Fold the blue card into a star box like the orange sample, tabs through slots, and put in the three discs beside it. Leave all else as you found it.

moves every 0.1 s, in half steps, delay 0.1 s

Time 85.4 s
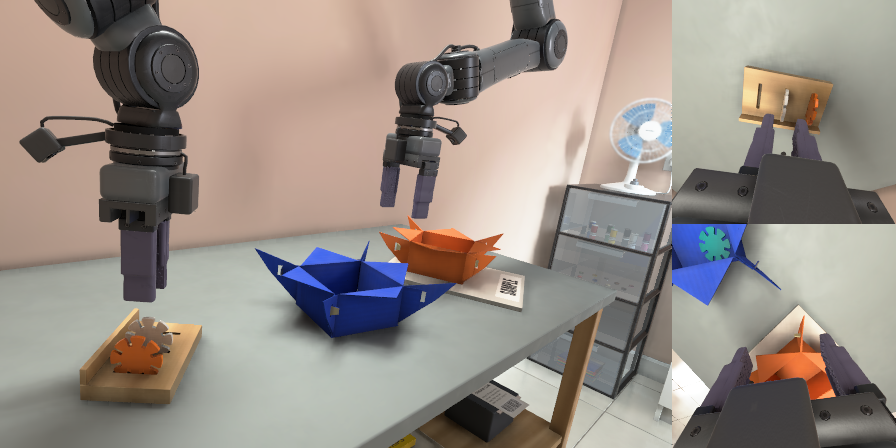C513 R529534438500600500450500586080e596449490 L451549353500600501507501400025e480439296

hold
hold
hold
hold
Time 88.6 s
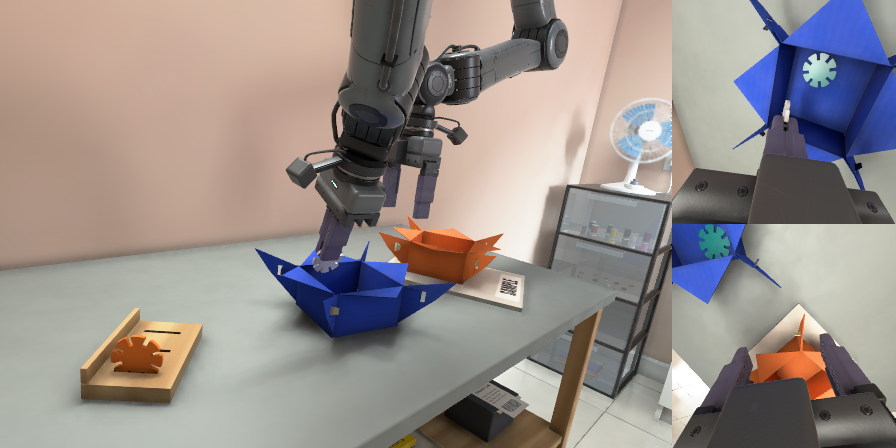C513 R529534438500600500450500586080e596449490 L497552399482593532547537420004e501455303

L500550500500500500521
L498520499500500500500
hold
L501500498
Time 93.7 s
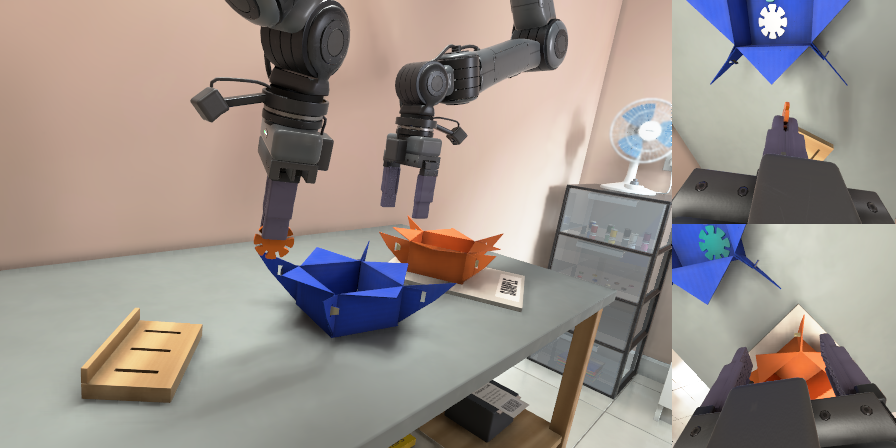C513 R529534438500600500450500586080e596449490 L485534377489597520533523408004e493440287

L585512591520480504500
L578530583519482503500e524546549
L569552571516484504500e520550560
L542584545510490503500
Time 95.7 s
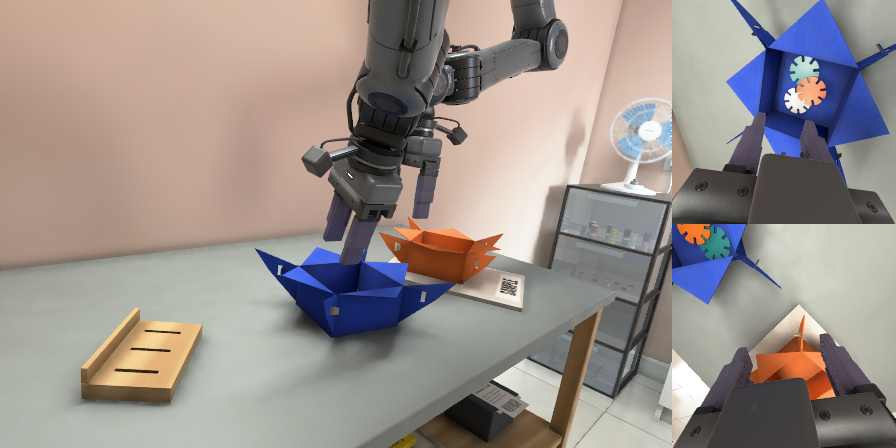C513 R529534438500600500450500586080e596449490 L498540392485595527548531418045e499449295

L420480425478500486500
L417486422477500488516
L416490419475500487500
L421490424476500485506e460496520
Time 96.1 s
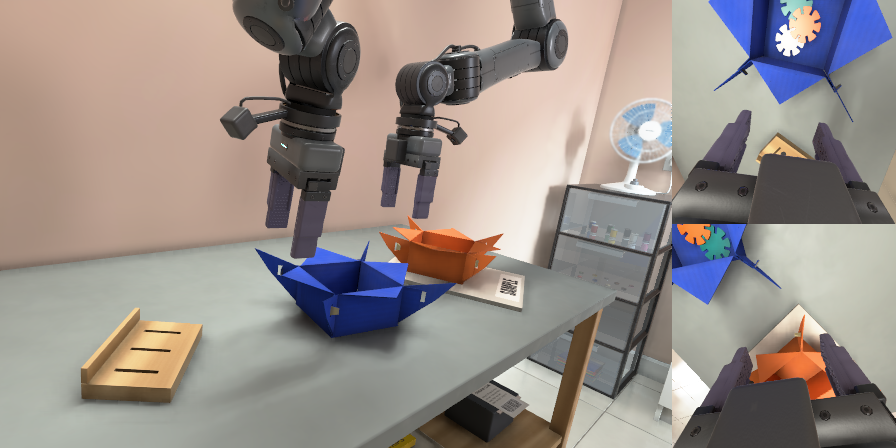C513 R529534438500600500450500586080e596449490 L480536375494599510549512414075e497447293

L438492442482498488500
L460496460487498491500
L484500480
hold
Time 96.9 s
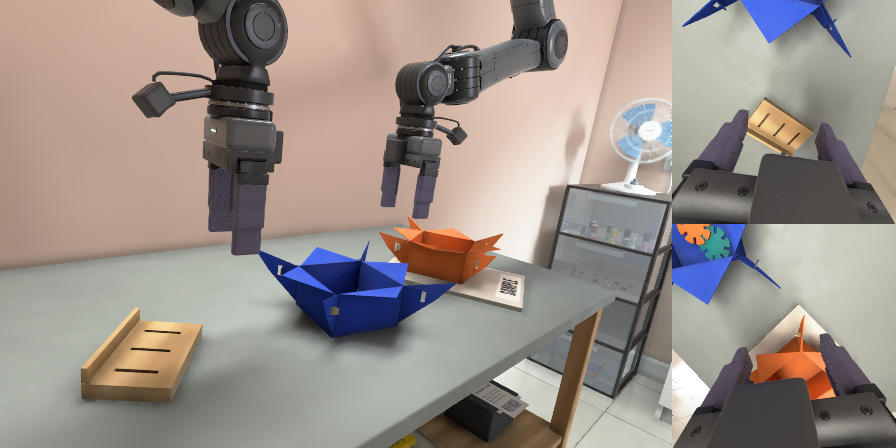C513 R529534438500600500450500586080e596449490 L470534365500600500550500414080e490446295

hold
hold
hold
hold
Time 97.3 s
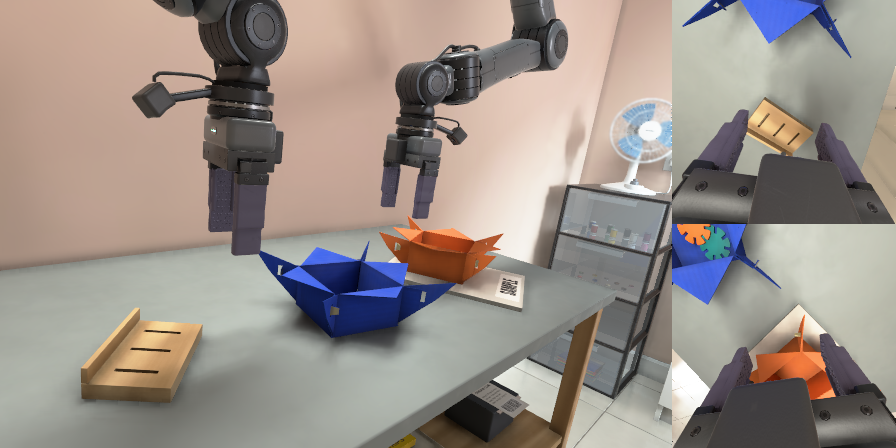C513 R529534438500600500450500586080e596449490 L470534365500600500550500414080e490446295

done
